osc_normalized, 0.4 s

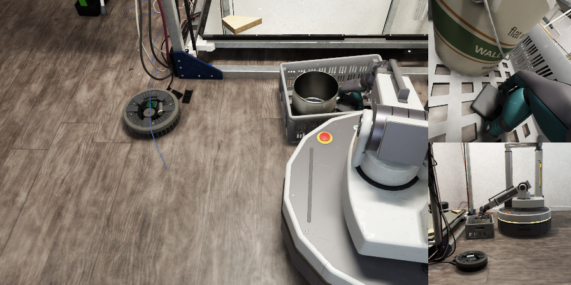R 74 -521 39, -8 4 -100, 86 -50 -9, 73, tips 15 2 123, 21 90 123, 4 90 123, -12 92 119, -28 87 105. Camera 302 600 1239, 19 -58 -79, -98 -18 -11

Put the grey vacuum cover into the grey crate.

[-0.002, -0.001, 0.276, 0.000, 0.000, 0.000, -0.74, -0.002, 0.005, 0.001, 0.006, 0.016, -0.002, 0.000, 0.008, 0.000, 0.000, 0.004, 0.000, -0.002, 0.029, -0.009]
